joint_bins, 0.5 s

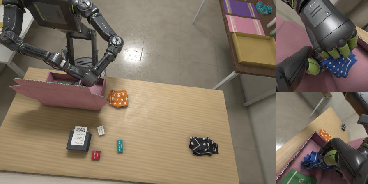R joints 81 -10 -86 66 85 -55 -22, 450 236 148, 13 -1 -99, -5 100 -1, 0, tips 15 41 124, 22 57 125, 4 54 127, -13 49 122, -28 51 109. L joints 72 48 -68 75 107 -74 -69, 548 244 145, 11 1 -99, -5 100 1, 1, tips 15 -34 125, 20 -50 125, 4 -49 125, -13 -47 122, -27 -49 110. Torso joints 429. Base. Camera 937 567 1082, -43 6 -90, -8 99 10

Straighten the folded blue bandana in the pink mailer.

155 125 126 126 151 123 135 0 128 128 128 128 128 128 128 128 128 128 128 128 128 128 128 146 127 134 127 131 108 137 0 128 128 128 128 128 128 128 128 128 128 128 128 128 128 128 127 128 128 128
